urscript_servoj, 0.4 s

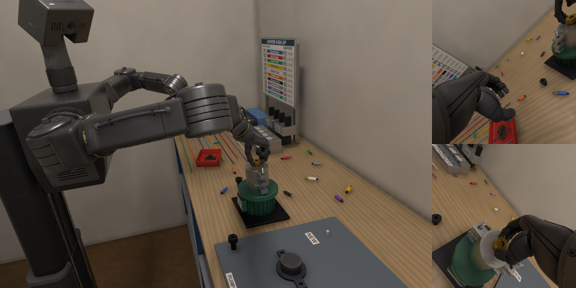R joints 102 21 -113 98 61 -56 77, 562 -5 189, -1 0 -100, 97 23 -1, 20, tips 12 23 104, 20 56 105, 5 55 104, -8 34 48, -18 34 44. L joints 110 78 -111 133 60 -67 63, 452 272 240, 0 0 -100, -100 0 0, 32, tips 12 -17 104, 20 -61 105, 5 -62 105, -8 -34 56, -18 -33 50. Torso joints 832. Base. Camera 285 -818 604, 17 91 -37, 97 -22 -9
servoj([1.7764, 0.3686, -1.9702, 1.7085, 1.0658, -0.9824, 1.3497]) # right
rq_move(192) # right
set_thumb([0.012, 0.023, 0.104]) # right
set_index([0.020, 0.056, 0.105]) # right
set_middle([0.005, 0.055, 0.104]) # right
set_ring([-0.008, 0.034, 0.048]) # right
set_little([-0.018, 0.034, 0.044]) # right
servoj([1.9225, 1.3558, -1.9301, 2.3239, 1.0477, -1.1648, 1.0950]) # left
rq_move(155) # left
set_thumb([0.012, -0.017, 0.104]) # left
set_index([0.020, -0.061, 0.105]) # left
set_middle([0.005, -0.062, 0.105]) # left
set_ring([-0.008, -0.034, 0.056]) # left
set_little([-0.018, -0.033, 0.050]) # left
set_torso([0.832])
set_base([0.000, 0.000, 0.0000])

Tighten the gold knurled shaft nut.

servoj([1.8634, 0.0858, -2.0903, 1.5217, 1.2860, -1.3628, 2.0565]) # right
rq_move(240) # right
set_thumb([0.016, 0.044, 0.097]) # right
set_index([0.018, 0.047, 0.102]) # right
set_middle([0.005, 0.046, 0.101]) # right
set_little([-0.018, 0.035, 0.042]) # right
servoj([1.9236, 1.3510, -1.9289, 2.3197, 1.0513, -1.1655, 1.0946]) # left
set_thumb([0.013, -0.017, 0.104]) # left
set_little([-0.018, -0.033, 0.049]) # left
set_torso([0.831])
set_base([0.000, 0.000, -0.0001])
